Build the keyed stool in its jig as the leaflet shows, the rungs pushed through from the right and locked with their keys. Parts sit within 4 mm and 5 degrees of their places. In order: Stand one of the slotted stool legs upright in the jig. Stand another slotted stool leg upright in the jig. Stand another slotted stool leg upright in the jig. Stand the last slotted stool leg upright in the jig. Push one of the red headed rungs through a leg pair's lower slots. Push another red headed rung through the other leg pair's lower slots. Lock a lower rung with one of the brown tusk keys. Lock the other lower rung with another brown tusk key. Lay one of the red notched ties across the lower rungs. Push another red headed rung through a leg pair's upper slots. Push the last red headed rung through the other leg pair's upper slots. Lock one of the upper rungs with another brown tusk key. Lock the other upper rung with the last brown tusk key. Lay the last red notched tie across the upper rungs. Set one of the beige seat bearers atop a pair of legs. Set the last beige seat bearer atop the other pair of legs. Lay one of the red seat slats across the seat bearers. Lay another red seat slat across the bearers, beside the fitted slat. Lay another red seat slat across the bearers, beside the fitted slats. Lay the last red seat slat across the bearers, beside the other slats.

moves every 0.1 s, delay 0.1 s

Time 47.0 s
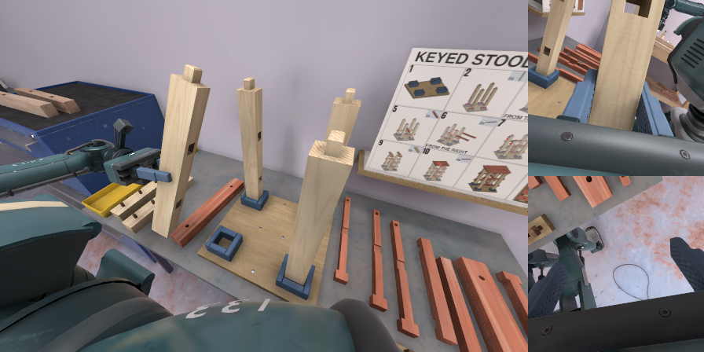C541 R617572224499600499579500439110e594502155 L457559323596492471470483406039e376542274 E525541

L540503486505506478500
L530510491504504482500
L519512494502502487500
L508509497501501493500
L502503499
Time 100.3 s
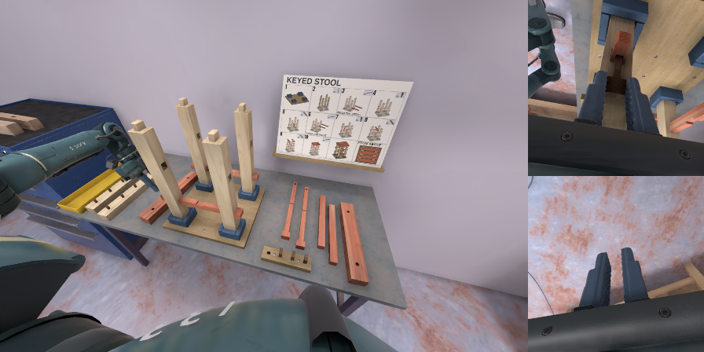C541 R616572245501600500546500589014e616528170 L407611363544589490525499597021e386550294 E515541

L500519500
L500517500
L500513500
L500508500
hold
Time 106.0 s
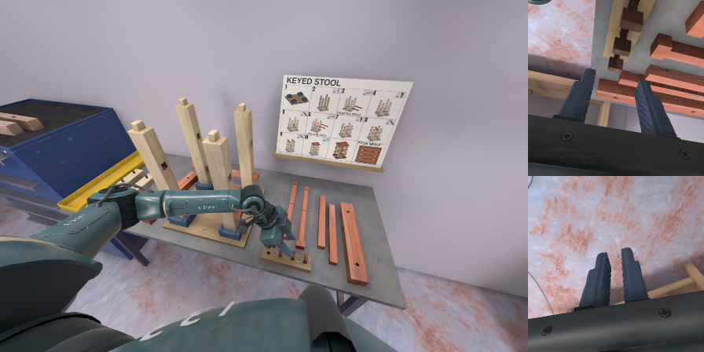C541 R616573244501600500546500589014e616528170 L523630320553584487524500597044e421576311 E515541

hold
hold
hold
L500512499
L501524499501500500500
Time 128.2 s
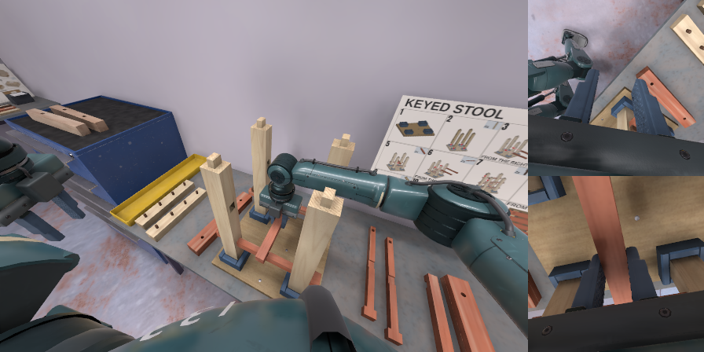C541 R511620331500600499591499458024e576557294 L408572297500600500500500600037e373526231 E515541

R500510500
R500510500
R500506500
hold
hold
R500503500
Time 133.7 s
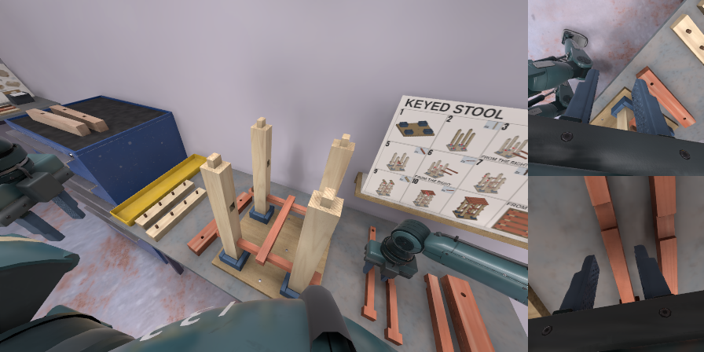C541 R586652306500600498590500457040e624569249 L408572297500600500500500600037e373526231 E515541

R500515500
R500507499
hold
hold
R500500500500500500460
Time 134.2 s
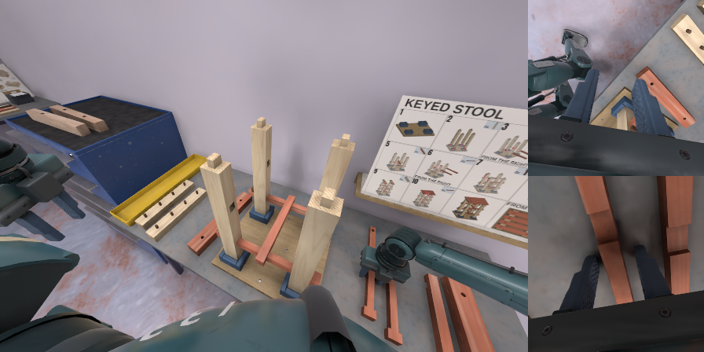C541 R586657306499600499590500457040e624571250 L408572297500600500500500600037e373526231 E515541

hold
hold
hold
hold
hold
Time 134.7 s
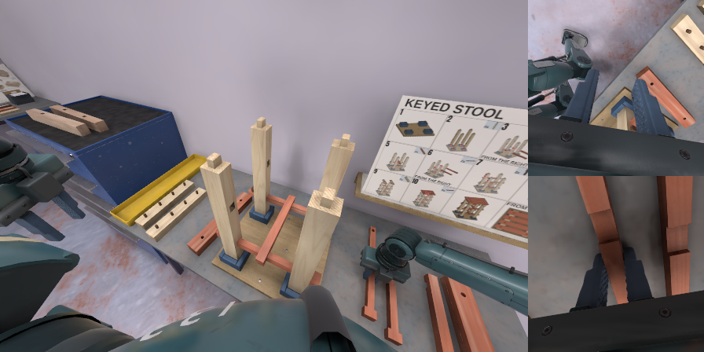C541 R586657306499600499590500457018e624571250 L408572297500600500500500600037e373526231 E515541

hold
hold
R500488500
R500475500500499500500
R499464497500493500500
R499462490498485500500
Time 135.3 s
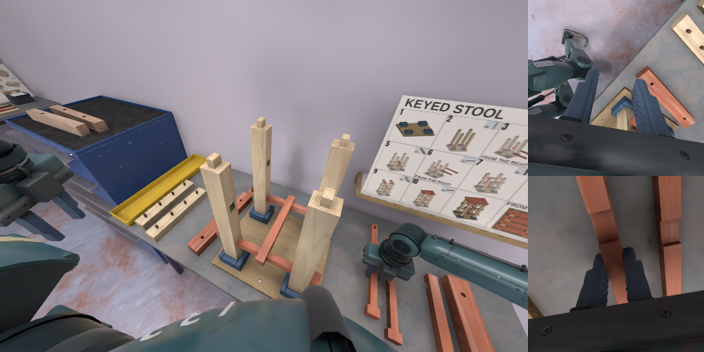C541 R586648306500600498592500460018e626567248 L408572297500600500500500600037e373526231 E515541

R500462485496479500500
R501464481495476500500
R504467481495474500500
R508469484496474501500
R512471489496474501500e508482489
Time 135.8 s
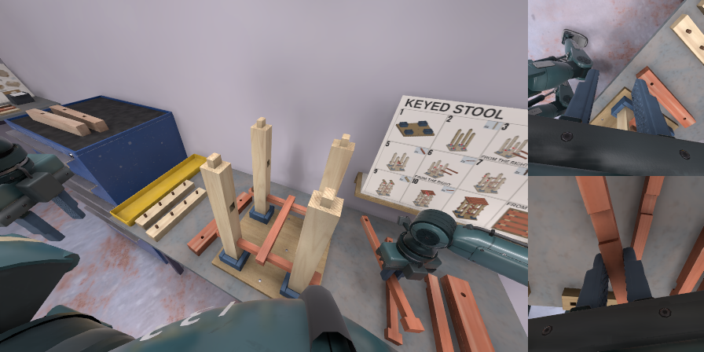C541 R588630297501600492600499502018e631558243 L408572297500600500500500600037e373526231 E515541

R514470494497474502500e506482492
R515470500499474502500e505483493
R515469506500474502500
R516466511501473502500
R516464516502474502500
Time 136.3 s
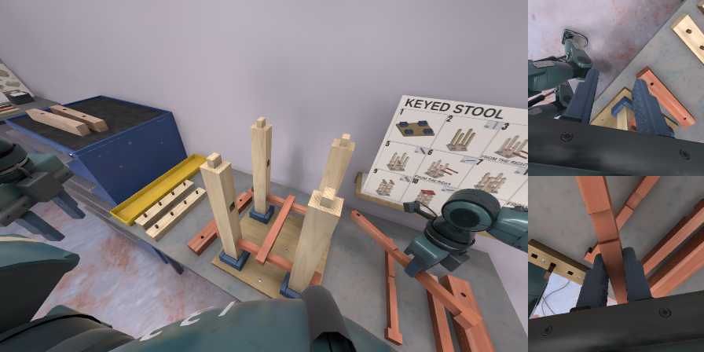C541 R595614298502600491588502548018e633550239 L408572297500600500500500600037e373526231 E515541

R515461521503474502500
R514457525504474502500
R511455529504474502500
R508456530504475502500
R503464526503478501500
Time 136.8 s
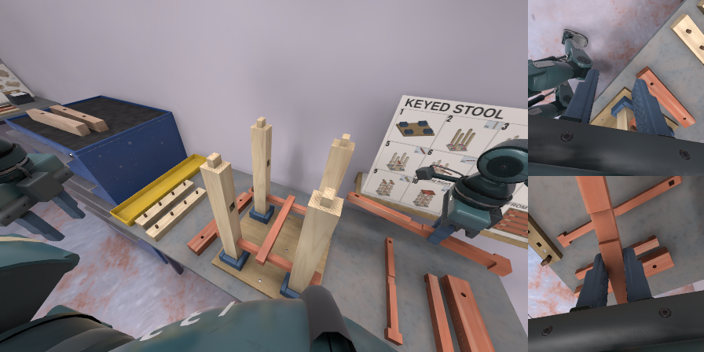C541 R602592311501600498556502583018e632544244 L408572297500600500500500600037e373526231 E515541

R499476519502483500500
R498488510501491500500
hold
hold
hold
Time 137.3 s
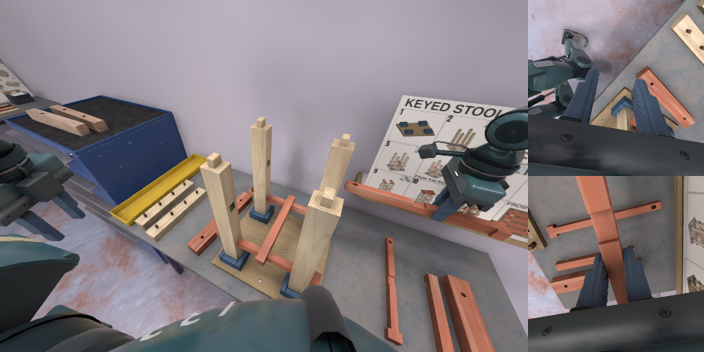C541 R601585317500600500543500590018e631542249 L408572297500600500500500600037e373526231 E515541

hold
R496499501500500499500
R492499502499500498500
R490499503
R488499505
R483499508e494497514
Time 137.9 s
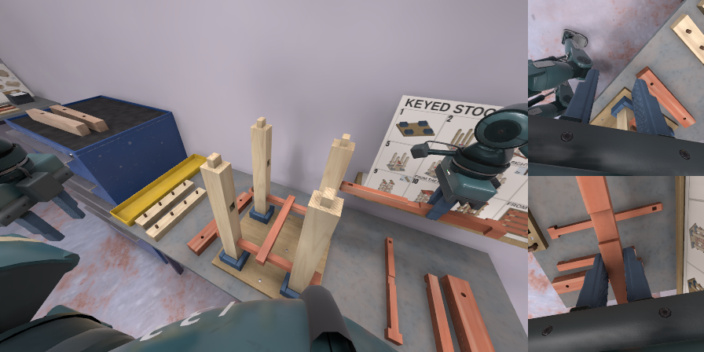C541 R598585318502600499543500590018e629542252 L408572297500600500500500600037e373526231 E515541

R477500512e492496518
R472501514
R469500516
R468500516
R468500516
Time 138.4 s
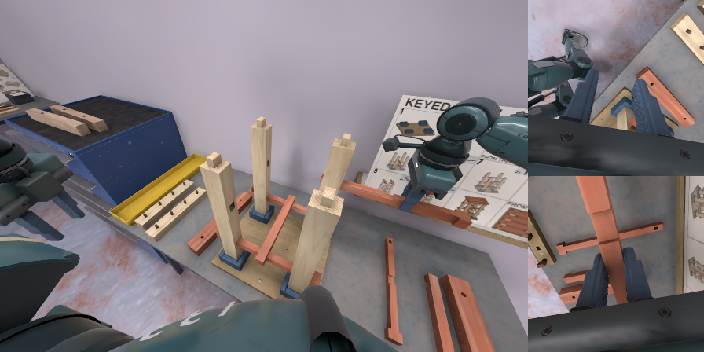C541 R583585325502600499543500590018e623541263 L408572297500600500500500600037e373526231 E515541

R467500516
R468500516
R470500515
R474500513
R484500508
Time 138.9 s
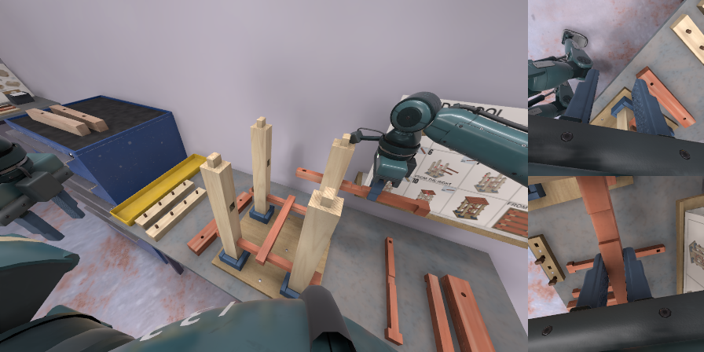C541 R567585332502600499543500590018e613542275 L408572297500600500500500600037e373526231 E515541

hold
hold
hold
hold
R500500500500500500530
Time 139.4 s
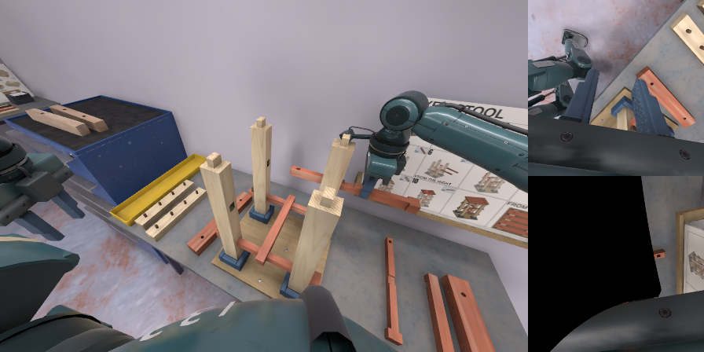C541 R566585333502600499543500590018e612542276 L408572297500600500500500600037e373526231 E515541

hold
hold
hold
hold
hold
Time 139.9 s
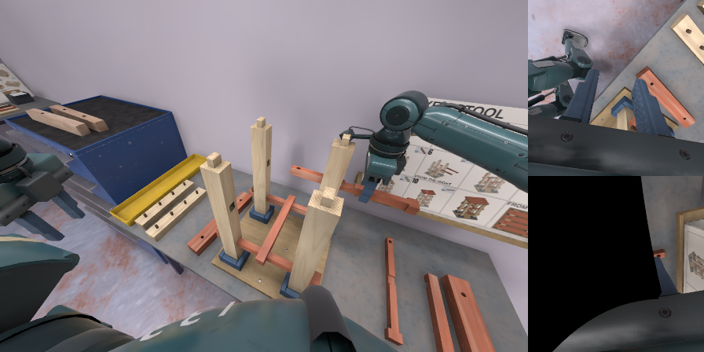C541 R566585333502600499543500590048e612542276 L408572297500600500500500600037e373526231 E515541

R502500499
R512500494502500504500
R525500487505500509500
R537500481507500514500e538505450
R544500477508500517500
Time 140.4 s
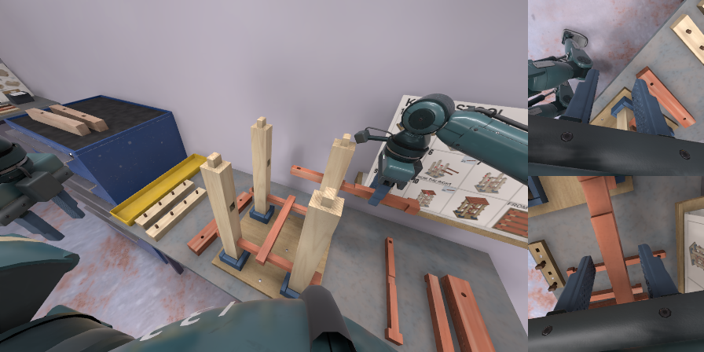C541 R575585328491600504543500590048e622544265 L408572297500600500500500600037e373526231 E515541

R546499477509500518500
R545500477508500517500
R538499481507500514500
R530499485506500511500
R517499492503500506500
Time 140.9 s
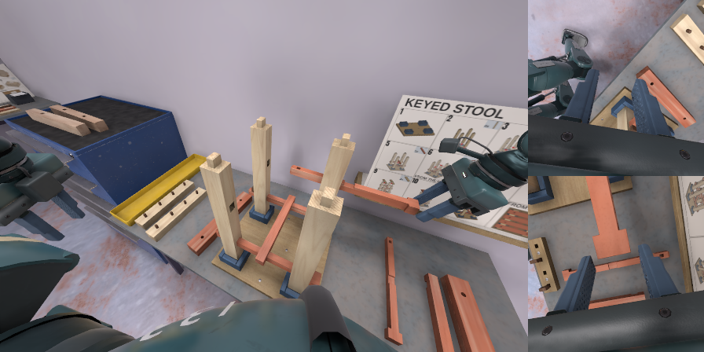C541 R596585318464592518543499590048e634546237 L408572297500600500500500600037e373526231 E515541

R506500497
hold
hold
R500500500500500500466
hold
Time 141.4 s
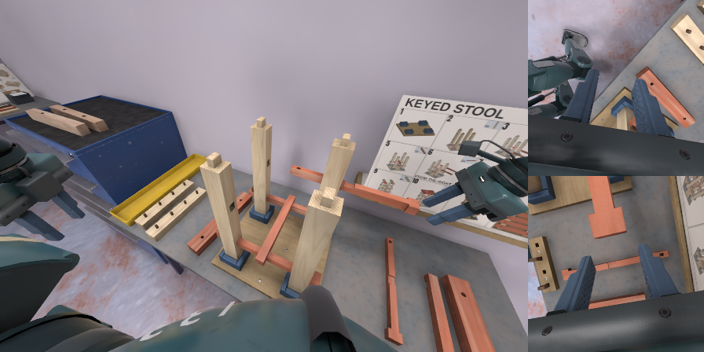C541 R597585318463591518543500590044e634546235 L408572297500600500500500600037e373526231 E515541

hold
hold
hold
hold
hold
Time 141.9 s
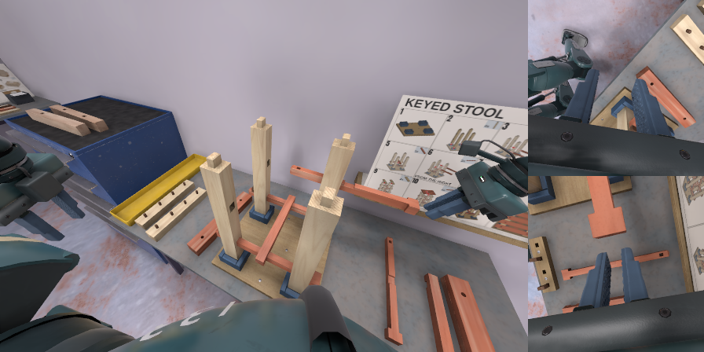C541 R597585318463591518543500590014e635546235 L408572297500600500500500600037e373526231 E515541

hold
R494500503
R487500506
R480500510
R477500512
R472501514
R470500515
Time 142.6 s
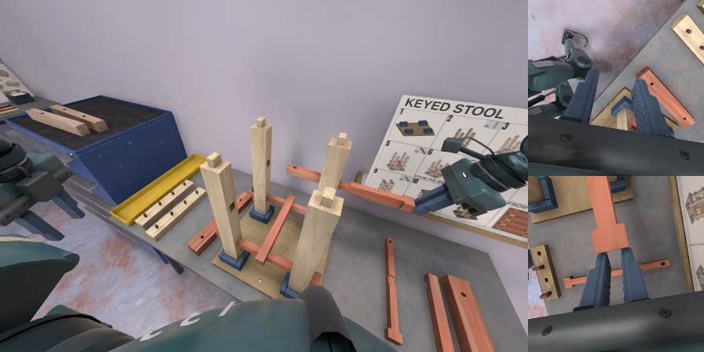C541 R589585322463591518543500590014e632548243 L408572297500600500500500600037e373526231 E515541

R471500514e493498522
R474500513e493498520
R477500512
R478500511
R476499512
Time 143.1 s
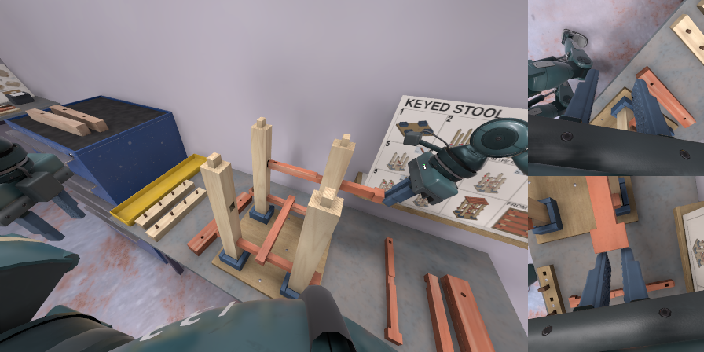C541 R575585328463591518543500590014e628548253 L408572297500600500501500600037e373526231 E515541

R473500514
R471500515
R472500514
R480500510
R487500507
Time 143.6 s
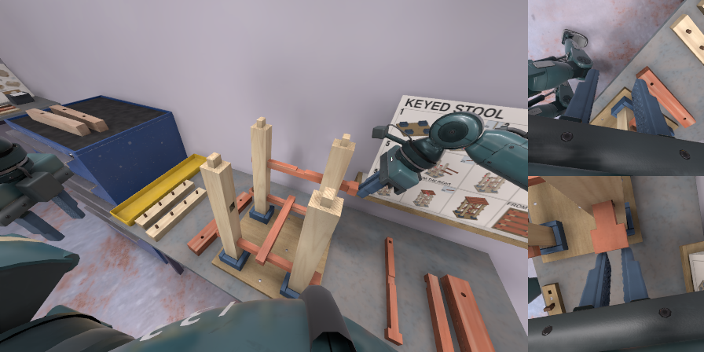C541 R561585335463591518543500590014e622549264 L408572297500600500500500600037e373526231 E515541

R494500504
hold
hold
R507500496
R513500493
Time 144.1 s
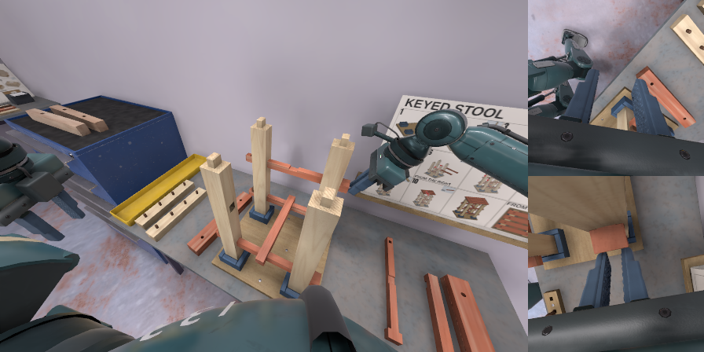C541 R559585336463591518543500590014e622549265 L408572297500600500500500600037e373526231 E515541

R511500494
hold
hold
hold
R507495496
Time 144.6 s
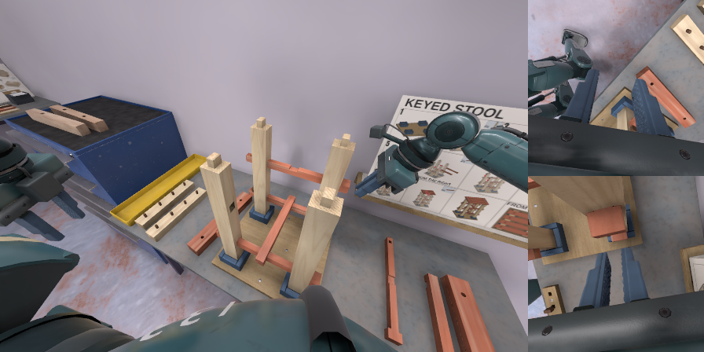C541 R563585334463591518543500590014e623549262 L408572297500600500500500600037e373526231 E515541

R515490493
R518487491
R516489492
R509493495
hold
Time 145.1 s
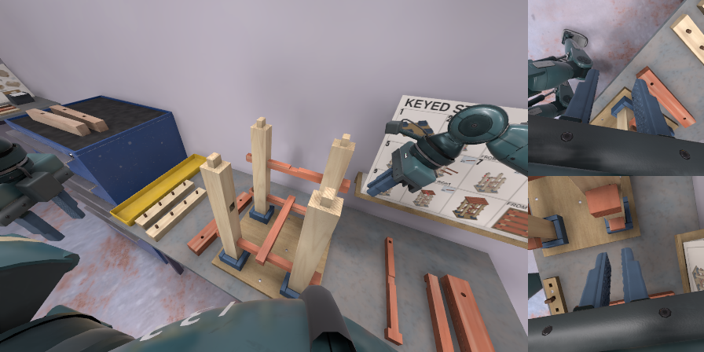C541 R569580331463591518543500590014e626547257 L408572297500600500500500600037e373526231 E515541

R500500500
hold
B499499500
B497497498
B493492495
B488486490
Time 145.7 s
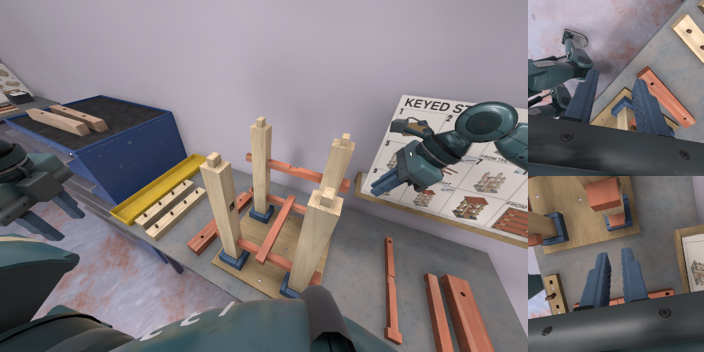C541 R570580331463591518543500590014e627547256 L408572297500600500500500600037e373526231 E515541

B482479487
B478475484
B474470481
B471467478
B468465477
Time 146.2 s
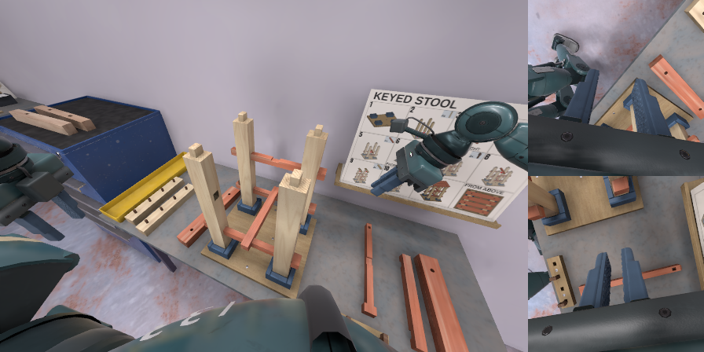C541 R570580331463591518543500590014e628547254 L408572297500600500500500600037e375526230 E515541

B467464476
B467464476
B469465477
B470466478
B472469480
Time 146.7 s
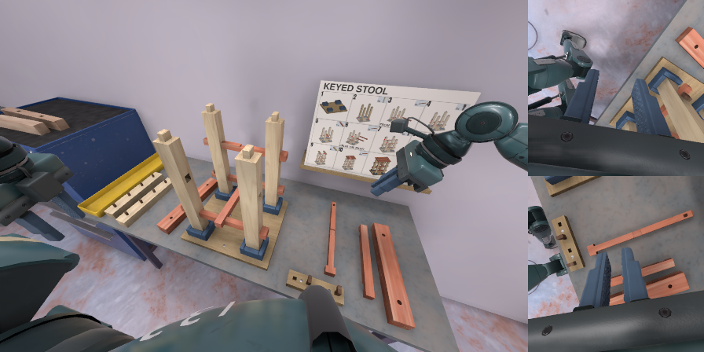C541 R570580331463591518543500590014e628547254 L408572297500600500500500600037e374526230 E515541

B476473482
B480477485
B485482488
B489488492
B495494496
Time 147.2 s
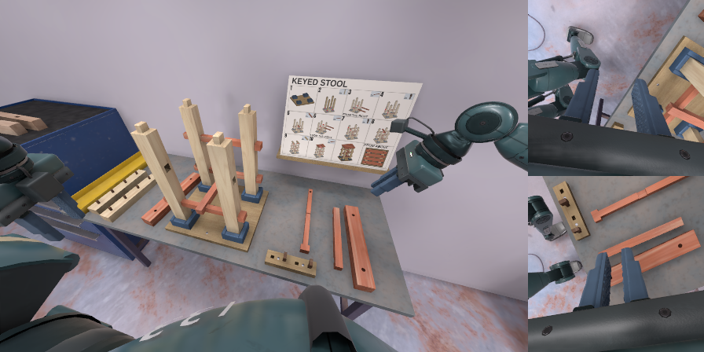C541 R570580331463591518543500590014e627547257 L408572297500600500500500600037e373526231 E515541

hold
hold
hold
hold
R493510505498506500527
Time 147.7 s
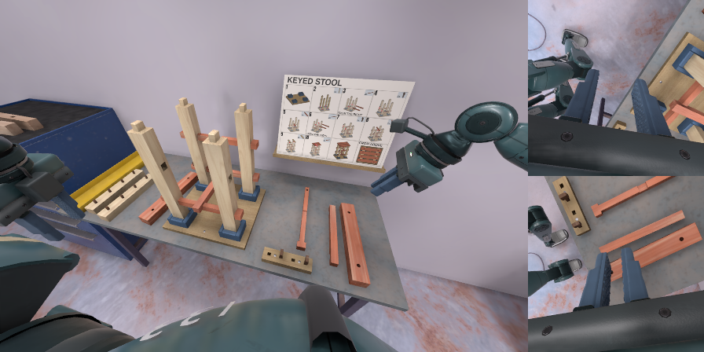C541 R570580331463591518543500590014e626547257 L408572297500600500500500600037e373526231 E515541

R486522512495513499500
R479534517492520499500
R476540520491525498500
R476543522491528498500
R476543523492530497500
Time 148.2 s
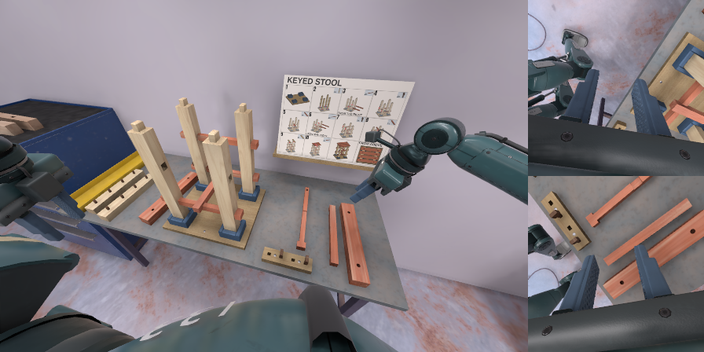C541 R561594338470594518568508572041e618553268 L408572297500600500500500600037e373526231 E515541

R477543523494532496500
R477542523496532496500e470512527
R477542522497532495500
R477541523499532495500
R478541522501532495500
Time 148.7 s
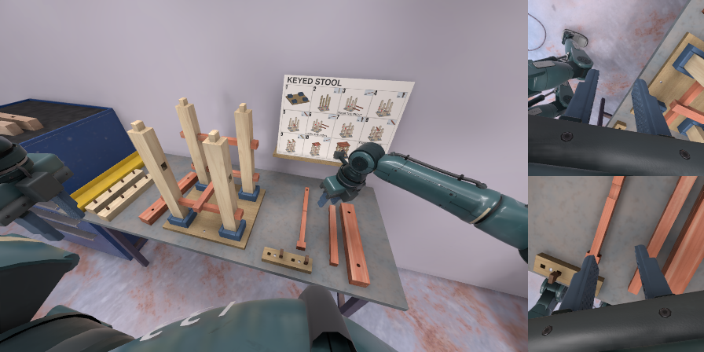C541 R548616350488597520597507524041e601560282 L408572297500600500500500600037e373526231 E515541

R479541521501531495500
R484536516502526496500
R489528510502520497500
R496516505502511499500
hold
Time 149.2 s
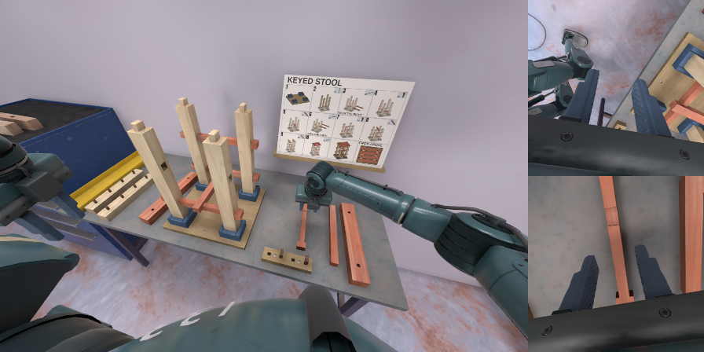C541 R540634358505597523598500479041e584568288 L408572297500600500500500600037e373526231 E515541

hold
hold
R500512500
R500524500
R500531499500501499500
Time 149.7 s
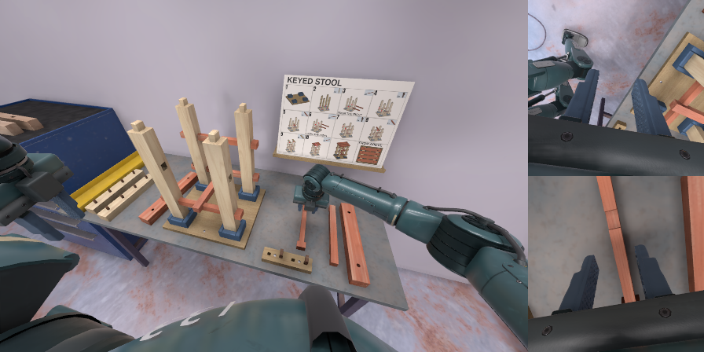C541 R540638358505597524597500478041e583570288 L408572297500600500500500600037e373526231 E515541

R501531500500501499500e488510500
R500530500
R500528500
R499521500
R500515500
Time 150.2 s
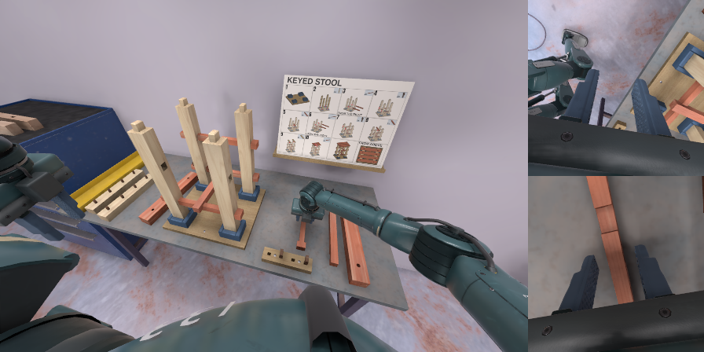C541 R540653358506597524597499477041e577576287 L408572297500600500500500600037e373526231 E515541

R500507500
hold
hold
R501500500500500500460
hold
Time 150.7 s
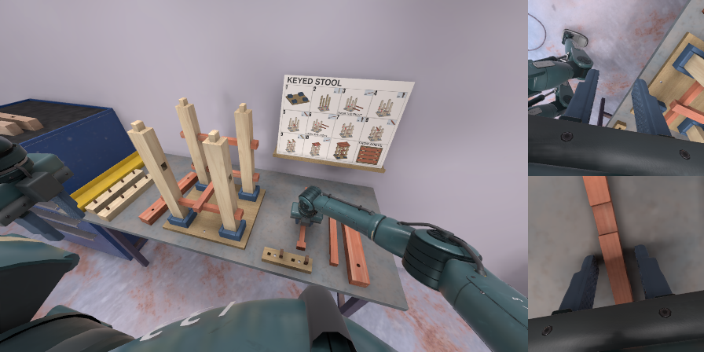C541 R540656358506597524597499477037e576577286 L408572297500600500500500600037e373526231 E515541

R500500500
hold
hold
hold
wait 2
R500488500
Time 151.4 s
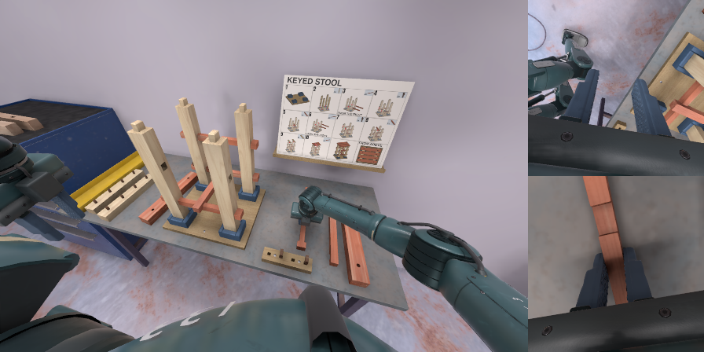C541 R540656358506597524597499477018e576577286 L408572297500600500500500600037e373526231 E515541

R500475500500499500500
R500464499500493500500
R498461495499486500500
R497459492499479500500e524480500
R496460490499475500500e524478499
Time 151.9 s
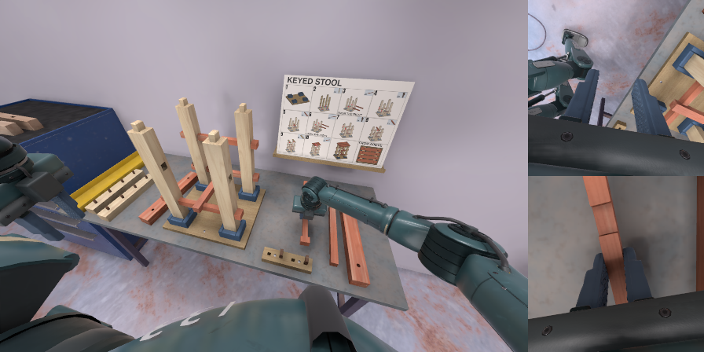C541 R539641356503597524600499490018e586570287 L408572297500600500500500600037e373526231 E515541

R496461489500474500500e523479498
R495464488500474501500e520482497
R495466487500474500500
R495466487500473500500
R494467486500474500500
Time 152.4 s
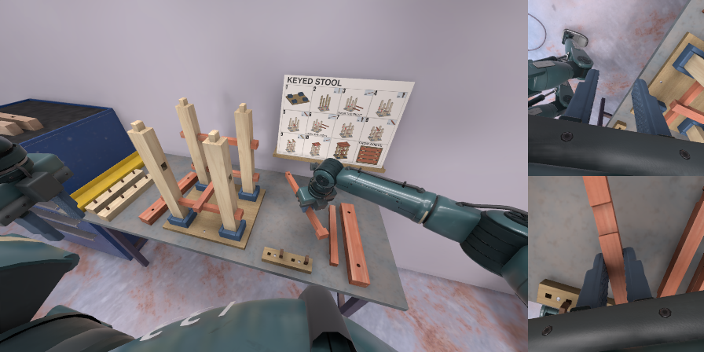C541 R537622350492597523593499537018e596560285 L408572297500600500500500600037e373526231 E515541

R494466486500474500500
R493465484500474500500
R494464482500474500500
R494463480499474499500
R492461478499474500500e507479499
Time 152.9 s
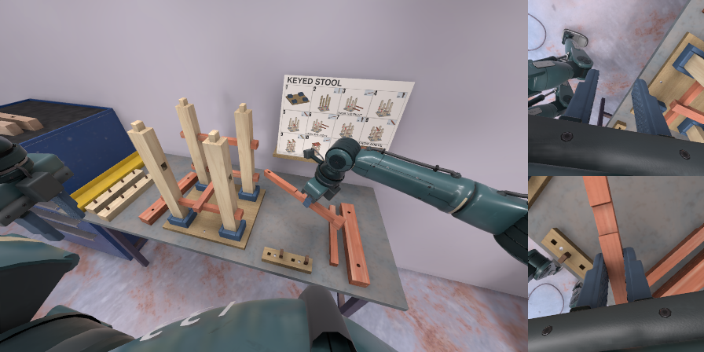C541 R534604342482597517566499575018e602552284 L408572297500600500500500600037e373526231 E515541

R490459477499474500500
R490461478499475501500
R489470484500479501500
R489481491500484501500
R491491496500491501500
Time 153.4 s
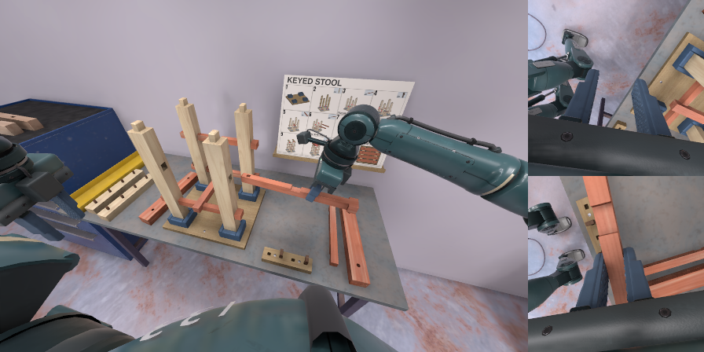C541 R530586331477597507529500596018e602544284 L408572297500600500500500600037e373526231 E515541

hold
hold
hold
R496499501500500500500
R492499502
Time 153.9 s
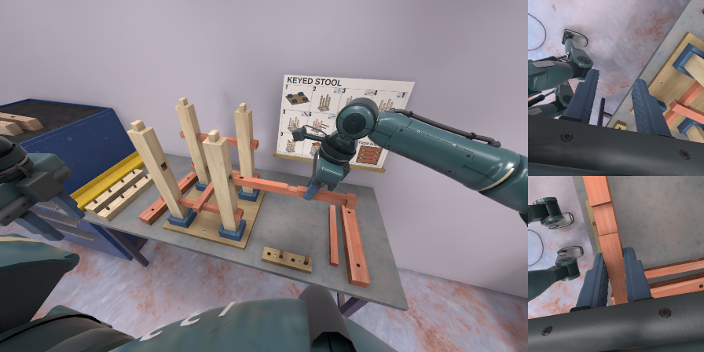C541 R527585331476597506524500597018e602544285 L408572297500600500500500600037e373526231 E515541

R489499503
R488500504
R483500505
R476500507
R470500508
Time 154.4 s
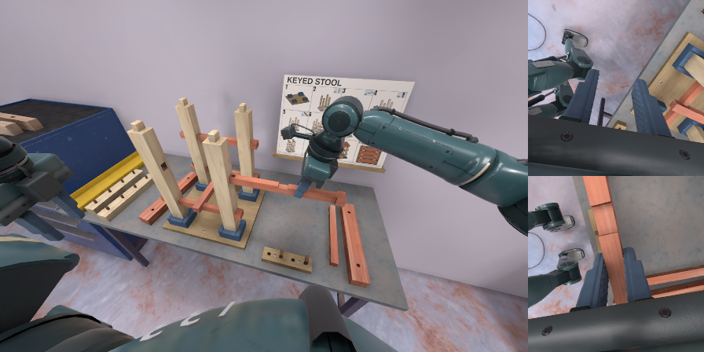C541 R519585333476597506524500597018e595544289 L408572297500600500500500600037e373526231 E515541

R467500509
R466500509
R466500509e469495512
R466500509e468493511
R466500509
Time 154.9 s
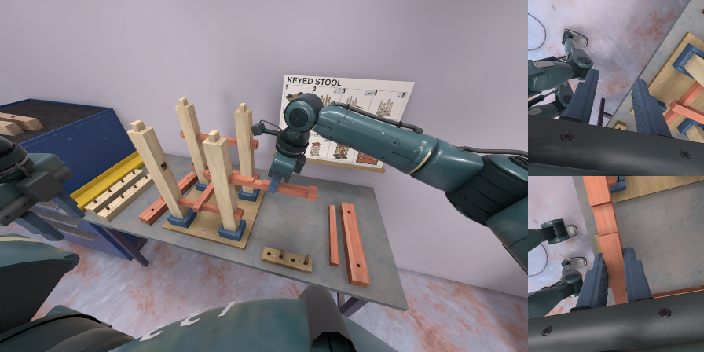C541 R502585338476597506524500597018e579542295 L408572297500600500500500600037e373526231 E515541

R466500509
R466500509
R469500508
R474500507
R484500504
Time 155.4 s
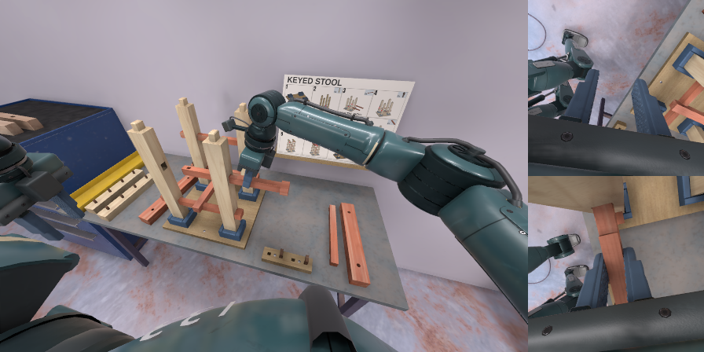C541 R485584341476597506524500597018e562541298 L408572297500600500500500600037e373526231 E515541

hold
hold
hold
R500500500500500500530
hold
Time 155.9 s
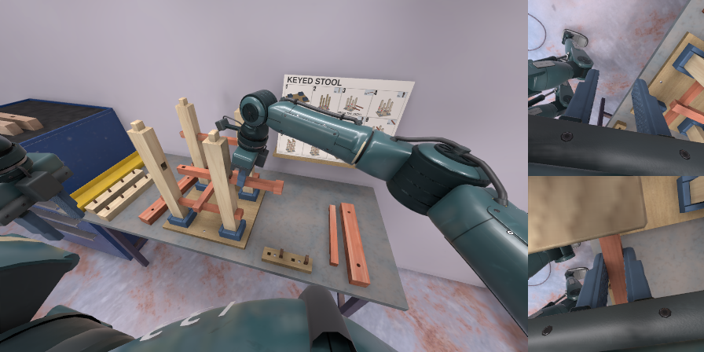C541 R484584342476597506524500597019e560541298 L408572297500600500501500600037e373526231 E515541

hold
hold
hold
hold
R507500498500500501500
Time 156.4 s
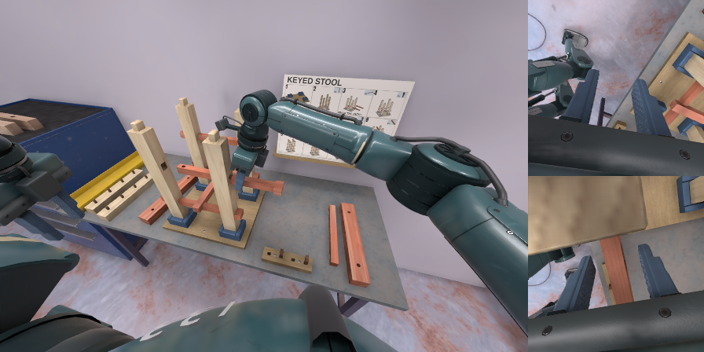C541 R484584342476597506524500597048e560541298 L408572297500600500500500600037e373526231 E515541

R520501495500500503500
R534501492501500505500
R545500489502500506500e556509489
R549500487502499507500e559508484
R550501486501499507500
